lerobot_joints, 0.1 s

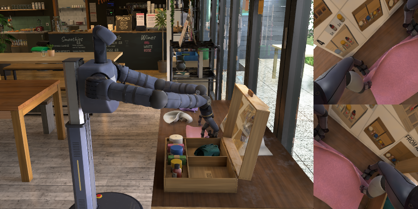R joints 84 18 -99 59 82 -67 40, 645 -106 34, -40 -3 -92, 91 7 -40, 23, tips 15 28 124, 24 66 125, 6 66 125, -10 40 66, -21 39 59. L joints 67 15 -64 59 53 -83 33, 645 104 33, -40 3 -92, -91 6 40, 23, tips 15 -28 125, 24 -65 125, 6 -66 125, -10 -41 65, -21 -40 59. Torso joints 680. Base. Camera 470 -1740 743, -6 95 -30, 100 6 -2
{"right_j1.pos": 83.8, "right_j2.pos": 17.9, "right_j3.pos": -99.3, "right_j4.pos": 58.8, "right_j5.pos": 82.1, "right_j6.pos": -66.8, "right_j7.pos": 40.0, "right_grip.pos": 24, "right_thumb_x.pos": 15.0, "right_thumb_y.pos": 28.1, "right_thumb_z.pos": 124.3, "right_index_x.pos": 24.0, "right_index_y.pos": 65.7, "right_index_z.pos": 125.1, "right_middle_x.pos": 6.4, "right_middle_y.pos": 65.7, "right_middle_z.pos": 125.3, "right_ring_x.pos": -10.2, "right_ring_y.pos": 40.1, "right_ring_z.pos": 65.9, "right_little_x.pos": -21.4, "right_little_y.pos": 39.2, "right_little_z.pos": 59.3, "left_j1.pos": 66.8, "left_j2.pos": 15.0, "left_j3.pos": -63.5, "left_j4.pos": 58.6, "left_j5.pos": 53.2, "left_j6.pos": -83.1, "left_j7.pos": 33.3, "left_grip.pos": 24, "left_thumb_x.pos": 15.0, "left_thumb_y.pos": -27.7, "left_thumb_z.pos": 124.7, "left_index_x.pos": 23.6, "left_index_y.pos": -65.3, "left_index_z.pos": 125.2, "left_middle_x.pos": 6.2, "left_middle_y.pos": -65.8, "left_middle_z.pos": 125.1, "left_ring_x.pos": -9.9, "left_ring_y.pos": -41.0, "left_ring_z.pos": 65.0, "left_little_x.pos": -21.3, "left_little_y.pos": -39.7, "left_little_z.pos": 58.8, "t1.pos": 680.0, "forward.pos": 0.0, "left.pos": 0.0, "turn_left.pos": 0.0}

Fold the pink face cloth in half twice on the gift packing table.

{"right_j1.pos": 83.8, "right_j2.pos": 17.7, "right_j3.pos": -99.2, "right_j4.pos": 58.4, "right_j5.pos": 82.2, "right_j6.pos": -66.9, "right_j7.pos": 39.7, "right_grip.pos": 24, "right_thumb_x.pos": 15.0, "right_thumb_y.pos": 27.8, "right_thumb_z.pos": 124.3, "right_index_x.pos": 24.0, "right_index_y.pos": 65.6, "right_index_z.pos": 125.1, "right_middle_x.pos": 6.5, "right_middle_y.pos": 65.6, "right_middle_z.pos": 125.3, "right_ring_x.pos": -10.4, "right_ring_y.pos": 40.3, "right_ring_z.pos": 65.4, "right_little_x.pos": -20.7, "right_little_y.pos": 39.3, "right_little_z.pos": 59.0, "left_j1.pos": 66.9, "left_j2.pos": 14.7, "left_j3.pos": -63.5, "left_j4.pos": 57.9, "left_j5.pos": 53.2, "left_j6.pos": -83.0, "left_j7.pos": 33.0, "left_grip.pos": 24, "left_thumb_x.pos": 15.0, "left_thumb_y.pos": -27.8, "left_thumb_z.pos": 124.7, "left_index_x.pos": 23.6, "left_index_y.pos": -65.3, "left_index_z.pos": 125.0, "left_middle_x.pos": 6.6, "left_middle_y.pos": -65.5, "left_middle_z.pos": 124.7, "left_ring_x.pos": -9.9, "left_ring_y.pos": -40.2, "left_ring_z.pos": 65.6, "left_little_x.pos": -21.3, "left_little_y.pos": -38.7, "left_little_z.pos": 59.7, "t1.pos": 680.0, "forward.pos": 0.0, "left.pos": 0.0, "turn_left.pos": 0.0}
